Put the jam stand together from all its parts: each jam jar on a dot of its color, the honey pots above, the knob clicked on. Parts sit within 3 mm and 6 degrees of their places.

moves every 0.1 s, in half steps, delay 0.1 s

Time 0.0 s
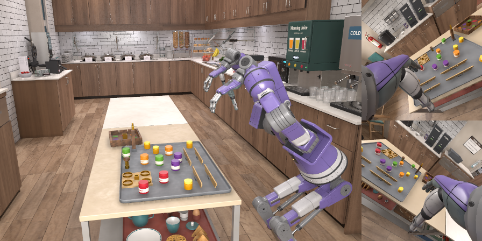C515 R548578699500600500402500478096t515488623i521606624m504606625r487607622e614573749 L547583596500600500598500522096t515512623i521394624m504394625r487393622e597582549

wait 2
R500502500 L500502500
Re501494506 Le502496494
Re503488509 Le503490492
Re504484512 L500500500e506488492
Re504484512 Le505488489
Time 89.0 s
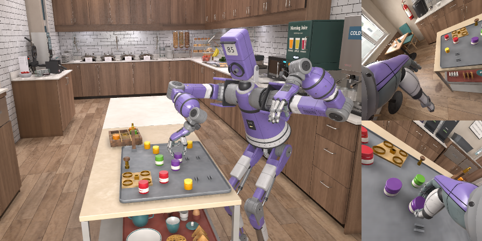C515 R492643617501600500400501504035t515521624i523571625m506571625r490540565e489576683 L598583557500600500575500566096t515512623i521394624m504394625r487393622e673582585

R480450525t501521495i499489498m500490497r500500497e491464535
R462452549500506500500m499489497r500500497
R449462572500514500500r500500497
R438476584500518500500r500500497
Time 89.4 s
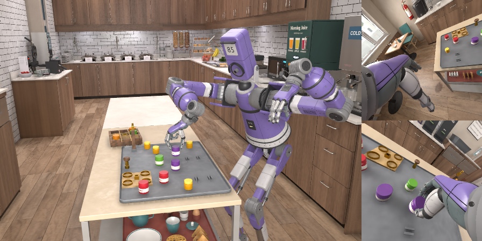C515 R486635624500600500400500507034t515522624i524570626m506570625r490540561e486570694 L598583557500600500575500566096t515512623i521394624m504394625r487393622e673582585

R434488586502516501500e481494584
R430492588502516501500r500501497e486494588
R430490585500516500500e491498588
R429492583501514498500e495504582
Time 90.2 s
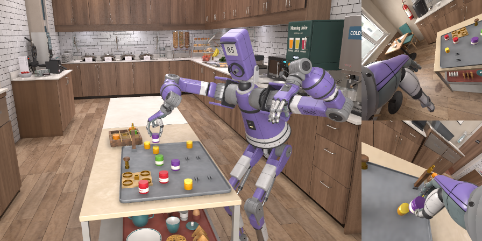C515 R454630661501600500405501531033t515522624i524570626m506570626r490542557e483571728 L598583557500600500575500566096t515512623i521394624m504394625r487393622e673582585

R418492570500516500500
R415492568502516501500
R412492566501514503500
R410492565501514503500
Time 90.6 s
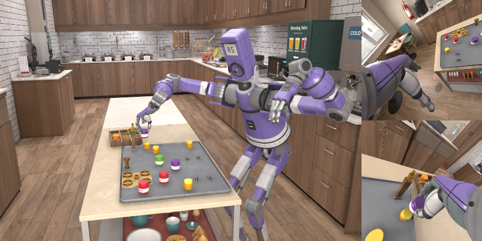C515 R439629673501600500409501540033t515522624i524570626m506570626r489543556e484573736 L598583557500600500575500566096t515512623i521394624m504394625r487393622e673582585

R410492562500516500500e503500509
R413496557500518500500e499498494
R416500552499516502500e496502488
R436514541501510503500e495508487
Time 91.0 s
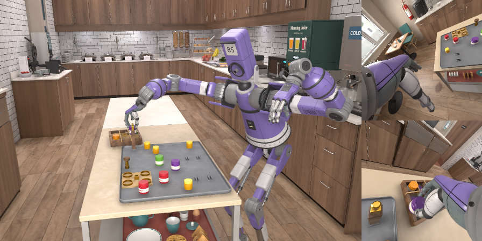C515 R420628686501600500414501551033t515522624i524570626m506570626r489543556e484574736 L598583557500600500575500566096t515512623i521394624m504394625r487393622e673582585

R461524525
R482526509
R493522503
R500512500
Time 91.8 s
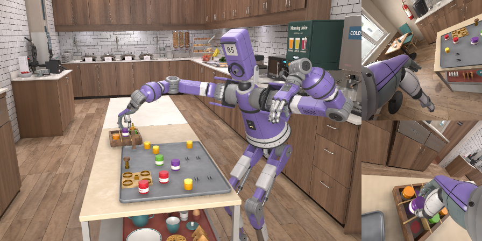C515 R412634691500600500415500553033t515522624i524570626m506570626r489543556e483576735 L598583557500600500575500566096t515512623i521394624m504394625r487393622e673582585

R500508500497500501500
R499520502
R499532502497500501500
R500538500
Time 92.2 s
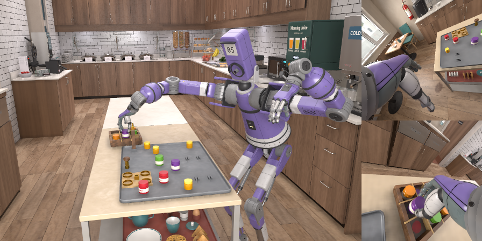C515 R412637691500600499415500553033t515522624i524570626m506570626r489543556e483578735 L598583557500600500575500566096t515512623i521394624m504394625r487393622e673582585

R500532500
R500520500t501516496i499492498m500493497
R500512500t500505499i500497499m500497499
Rt500499500i500501500m500501500
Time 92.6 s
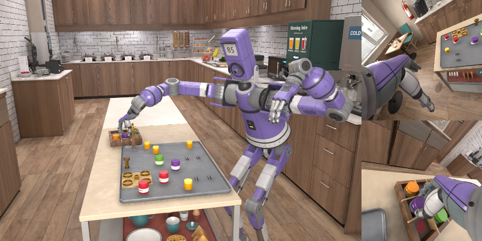C515 R412643691500600498415500553036t515520624i524571625m506571626r489543556e483580735 L598583557500600500575500566096t515512623i521394624m504394625r487393622e673582585

R500502500t500499500i500502500
Rt500499500i500502500m500502500
Rt500498500i500502500m500502500
Rt500495500i500506500m500507500r500499502
Rt500494500i500506500m500507500r500499505
Rt500497500
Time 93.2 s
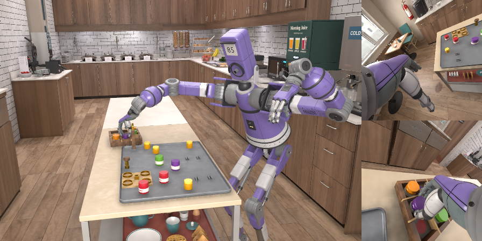C515 R412643691500600498415501553047t515515624i524577626m506577626r489542558e483580735 L598583557500600500575500566096t515512623i521394624m504394625r487393622e673582585

Rr501499506
Rr501499505
Rr500499504
R500496500m501500500r500499503
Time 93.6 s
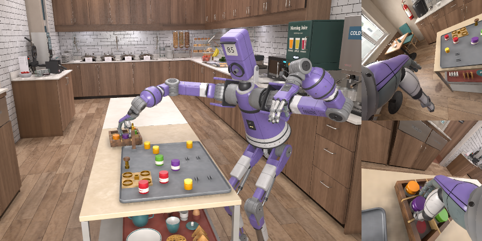C515 R412643691500600498415501553049t515515624i524579625m506579626r490541564e483580735 L598583557500600500575500566096t515512623i521394624m504394625r487393622e673582585

R500490500
R501480498r500500501
R504464493
R508448488e502476497
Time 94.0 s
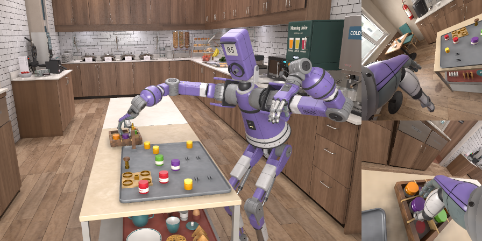C515 R412640691500600498415500553049t515515624i524579625m507579626r490540566e483578735 L598583557500600500575500566096t515512623i521394624m504394625r487393622e673582585

R511432483e500470493
R515422479e501470491
R517418475e502470489
R516422477e502472487
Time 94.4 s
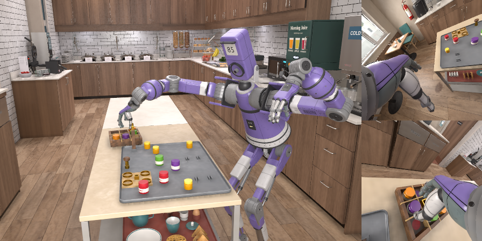C515 R415625687499600498415500553049t515515624i524579625m507579626r490540566e484572734 L598583557500600500575500566096t515512623i521394624m504394625r487393622e673582585

R513430480e502474487
R510448485e502476487
R507466490
R503480495
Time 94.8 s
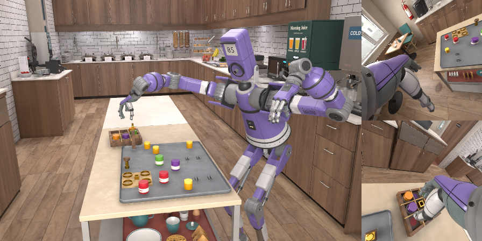C515 R418611683499600498415500553049t515515624i524579625m507579626r490540566e484567732 L598583557500600500575500566096t515512623i521394624m504394625r487393622e673582585

R502492497
hold
hold
hold
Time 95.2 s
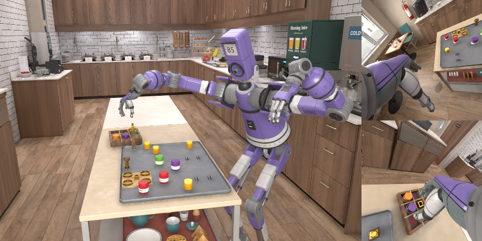C515 R418610683500600498415500553049t515515624i524579625m507579626r490540566e484567732 L598583557500600500575500566096t515512623i521394624m504394625r487393622e673582585

B502501502
B510506509
B523515521
R497502493501500498500 B535524532
B543529538
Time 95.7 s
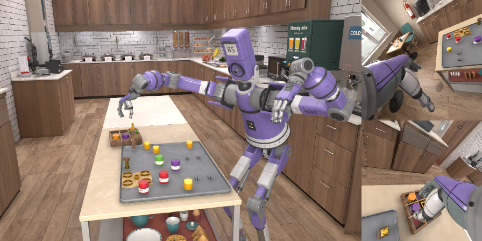C515 R416610664500600498413501549049t515515624i524579625m507579626r490540566e480567716 L603583548500600500571500570096t515512623i521394624m504394625r487393622e676582579

B543529538
B536524531
B524516521
hold
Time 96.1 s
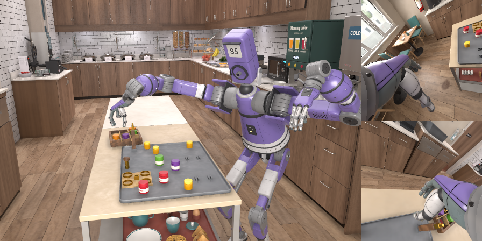C515 R415610629501600499409501541049t515515624i524579625m507579626r490540566e474567685 L612583530500600500565500576096t515512623i521394624m504394625r487393622e682582568

hold
hold
hold
hold
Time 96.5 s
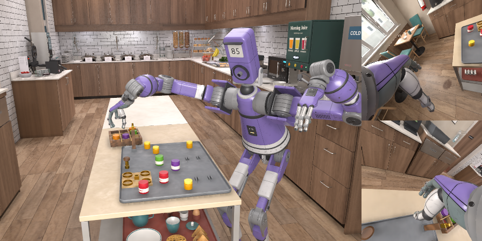C515 R416610628500600498409501540049t515515624i524579625m507579626r490540566e474567685 L613583530500600500565500576096t515512623i521394624m504394625r487393622e682582568

hold
hold
R502500501i500501500
R509504497500498500500t500499500i500502500m500501500
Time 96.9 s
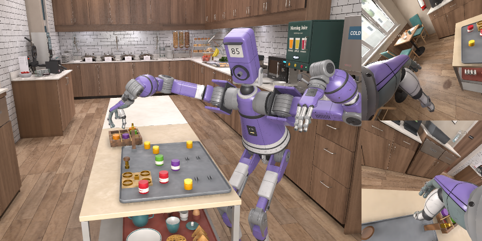C515 R416610628500600499408501540049t515515624i524579625m507579626r490540566e474567685 L612583530500600500565500576096t515512623i521394624m504394625r487393622e682582568

R520508492500496500500
R538514487500492500500
R557522481500488500500
R578530474500484500500
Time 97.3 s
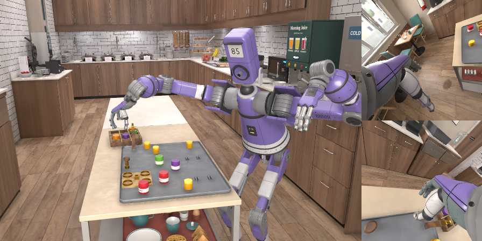C515 R422613625500600499407501536051t515514624i524580625m507580626r490540566e474568688 L612583529500600500565500576096t515512623i521394624m504394625r487393622e682582568

R592534468500482500500e500502510
R597536467501480498500
R599536465501480498500
R599538465501480498500
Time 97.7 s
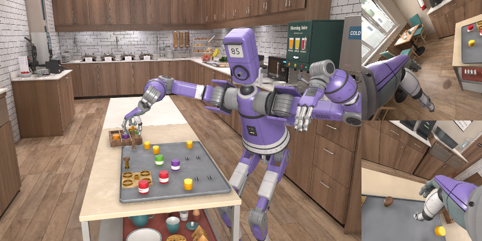C515 R443621618500600499402500522052t515514624i524580625m507580626r490540566e474569689 L613583529500600500565500576096t515512623i521394624m504394625r487393622e682582568

R600538464500480500500
R596540466503478499500e497500472
R586540469501478498500e500496468
R566544477501486498500e497506472
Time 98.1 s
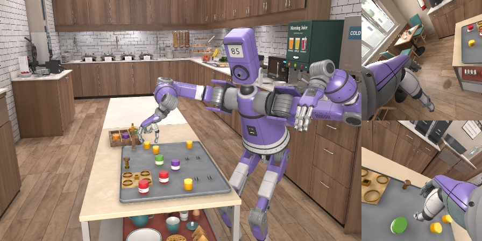C515 R461628612499600500400499508052t515514624i524580625m507580626r490540566e473570683 L612583529500600500565500576096t515512623i521394624m504394625r487393622e682582568

R543544486e497516472
R519534494e497512486
R507526497
R500514500
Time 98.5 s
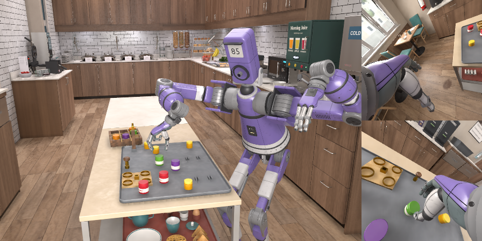C515 R469636609500600500400500504052t515514624i524580625m507580626r490540566e473572679 L612583529500600500565500576096t515512623i521394624m504394625r487393622e682582568

R500508500
hold
hold
hold
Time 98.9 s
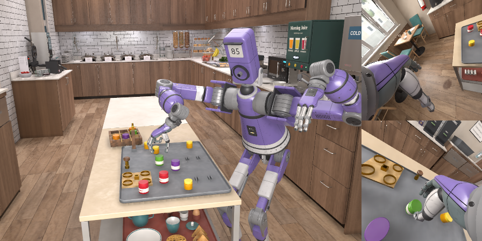C515 R469638609500600500400500504052t515514624i524580625m507580626r490540566e473573679 L612583529500600500565500576096t515512623i521394624m504394625r487393622e682582568

R497506501
R497514501
R499526502
R500534500t500503500i500497500m500497500
R500530500t500505500i500495500m500495500
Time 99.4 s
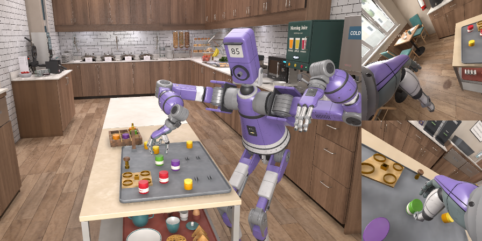C515 R469642609500600500400500504051t515514624i524580625m507580626r490540566e473575678 L612583529500600500565500576096t515512623i521394624m504394625r487393622e682582568

R500520500t500505500i500495500m500495500
R500510500t500505500i500495500m500495500
Rt500504500i500495500m500494500
Rt500504500i500495500m500494500
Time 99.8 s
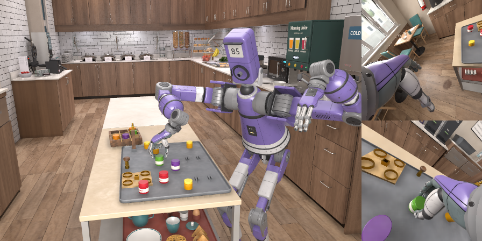C515 R469645609500600500400500504040t515520624i524574625m507574626r490540566e472577678 L612583529500600500565500576096t515512623i521394624m504394625r487393622e682582568

Rt500504500i500495500m500497500
Rt500501500i500499500
R500490500t501509498i499496499m499495498r500500499
R496478502t501517496i499493498m499492497r500500497
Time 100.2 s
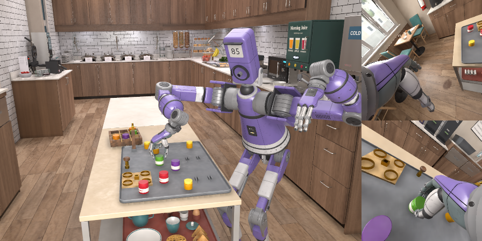C515 R469645609500600500400500504037t515520625i524571626m507572626r490540566e472576678 L612583529500600500565500576096t515512623i521394624m504394625r487393622e682582568

R477468513t502521494i499490497m499490496e501486527
R454464525t501520495r500500497e501486544
R428468538500504500500t501520495i499490498m500489497r500500497e502492557
R410476547500508500500e504496561
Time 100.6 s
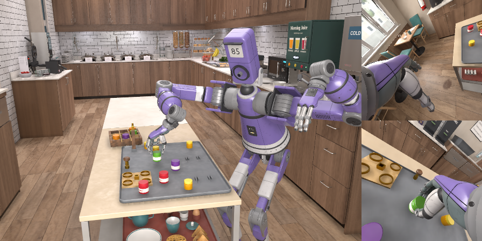C515 R460638614500600500400500505033t515522624i524570625m506571625r490540562e473574686 L612583529500600500565500576096t515512623i521394624m504394625r487393622e682582568

R401484553500510500500r500500497
R402486555499508502500
R402486559499508502500r500501497
R404488563500508500500e508506544
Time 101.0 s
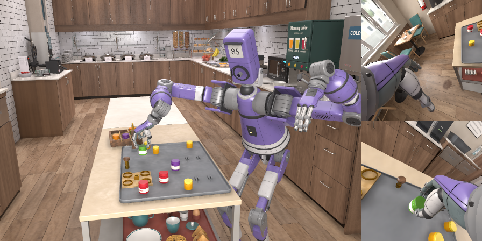C515 R439635625500600500401500511033t515522624i524570625m506571626r490541559e474576697 L612583529500600500565500576096t515512623i521394624m504394625r487393622e682582568

R408488568500508500500e509504540
R413486571499508502500r500501498e511506541
R417486579501510503500e510510538
R423486581501510503500e511508534
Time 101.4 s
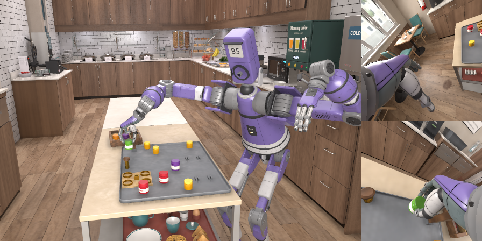C515 R420632640500600500402500518033t515522624i524570625m506570626r490542557e476577706 L612583529500600500565500576096t515512623i521394624m504394625r487393622e682582568

R428486589500510500500e511508534
R435486591500508500500e512510535
R442486596499508502500e514510536
R447486599501508503500
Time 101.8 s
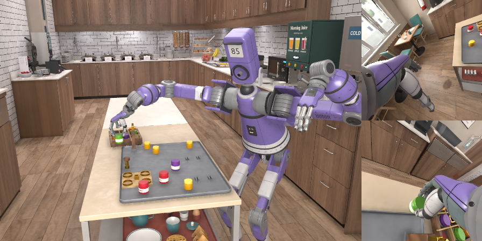C515 R406629660500600499403501524033t515522624i524570625m506570626r490542556e479579713 L612583529500600500565500576096t515512623i521394624m504394625r487393622e682582568

R452486606502508501500
R458488607500508500500
R466488607500508500500
R472488609502510501500
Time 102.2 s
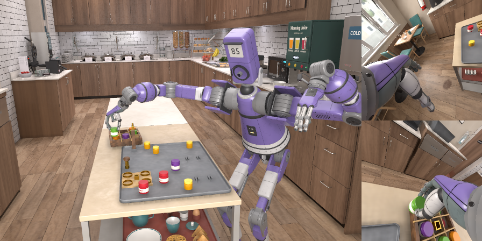C515 R398627680501600499404501529033t515522624i524570625m506570626r490542556e482582720 L612583529500600500565500576096t515512623i521394624m504394625r487393622e682582568

R476488610501508503500
R479490609499508502500
R481498610500510500500
R482508601502508501500
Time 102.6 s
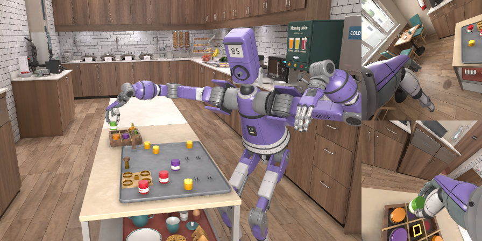C515 R393625703500600499406500535033t515522624i524570625m506570626r490542556e485584726 L612583529500600500565500576096t515512623i521394624m504394625r487393622e682582568

R488526574502506501500
R493540546
R496538517
R498528506
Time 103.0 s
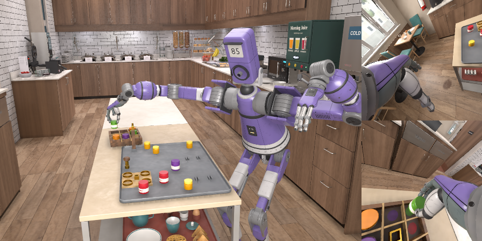C515 R390632717500600500408500538033t515522624i524570625m506570626r490542556e486585727 L612583529500600500565500576096t515512623i521394624m504394625r487393622e682582568

R500514500
R500508500
hold
hold
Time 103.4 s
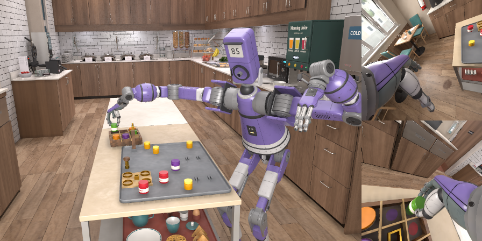C515 R390634717500600500408500538033t515522624i524570625m506570626r490542556e486586727 L612583529500600500565500576096t515512623i521394624m504394625r487393622e682582568

hold
R500508500
R502518501501500498500
R502530501
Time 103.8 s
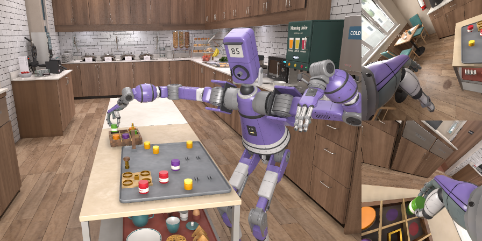C515 R390636717500600500408500538033t515522624i524570625m506570626r490542556e486586727 L612583529500600500565500576096t515512623i521394624m504394625r487393622e682582568

R500536500
R500530500
R500520500t500515496i498492498m500492497r500501500
R500512500t500505499i499497499m500497499
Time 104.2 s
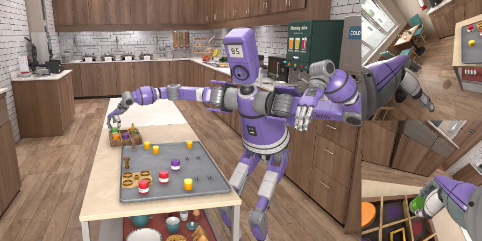C515 R390642717500600500408500538034t515522624i524570625m506571626r490542556e486586727 L612583529500600500565500576096t515512623i521394624m504394625r487393622e682582568

R500506500t500499500i500501500m500501500r500499500
Rt500499500i501502500m500502500r500499500
R500500500t500499500i501502500m500502500
Rt500498500i500503500m500502500
Rt500495500i500506500m500506500r500500502
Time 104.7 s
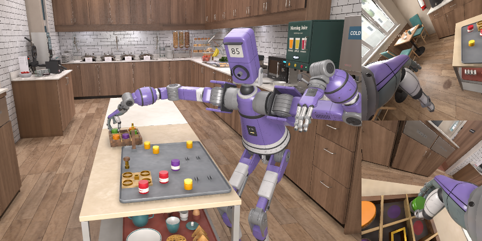C515 R390643717500600500408500538038t514519624i525572625m506573626r490542556e486586727 L612583529500600500565500576096t515512623i521394624m504394625r487393622e682582568

Rt501494500m500506500r500499505
Rt501497500r500499505
R500498500i499502500r500499506
R500490500r500499505
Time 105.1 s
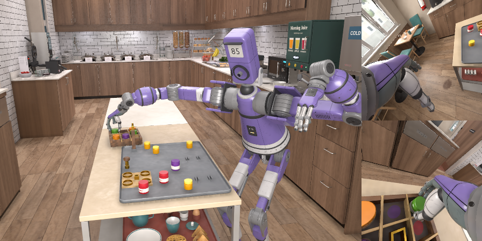C515 R390643717500600500408500538049t515514624i524578625m506579626r490541561e486586727 L612583529500600500565500576096t515512623i521394624m504394625r487393622e682582568

R504478498t500499500i499502500m500502500
R516464487r500500502
R534458475500498500500i500501500
R558466457500492500500
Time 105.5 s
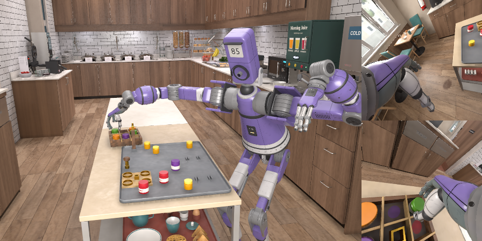C515 R394636714500600500407500537051t515514624i523580625m506581626r490540566e488587730 L612583529500600500565500576096t515512623i521394624m504394625r487393622e682582568

R578480442500488500500e541526543
R587488433500486500500
R589492430499486497500
R589496430499486497500
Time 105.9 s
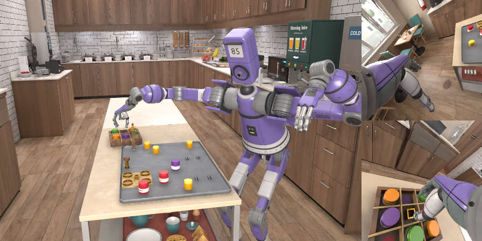C515 R409633703499600501405499530052t515514624i523580625m506581626r490540566e496591738 L613583529500600500565500576096t515512623i521394624m504394625r487393622e682582568

R589498425499488497500
R585496425499488497500e510510507
R584496422499486497500
R581496420499486497500
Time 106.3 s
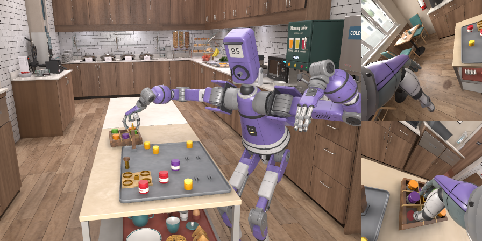C515 R427631688499600501402499521052t515514624i523580625m506581626r490540566e499593741 L612583529500600500565500576096t515512623i521394624m504394625r487393622e682582568

R580498419499488497500
R576498416499488497500
R576498414499486497500
R572496411499488497500
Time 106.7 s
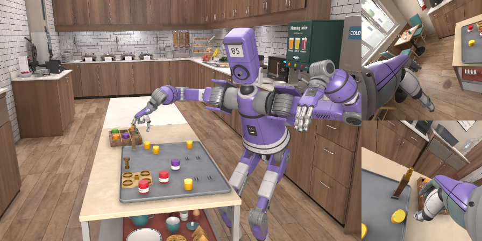C515 R445630668499600501401499511052t515514624i523580625m506581626r490540566e495590737 L612583529500600500565500576096t515512623i521394624m504394625r487393622e682582568

R571496410499488497500
R569496409498486499500
R566496410498486499500
R562494409500488500500
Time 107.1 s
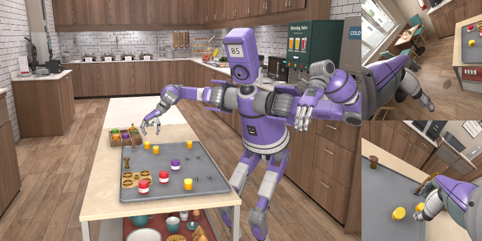C515 R458630652499600500400499503052t515514624i523580625m506581626r490540566e485584725 L612583529500600500565500576096t515512623i521394624m504394625r487393622e682582568

R561494403501488498500e450460403
R558496404499488497500e458456394
R558494401498488499500e464458389
R554494403500488500500e474466385
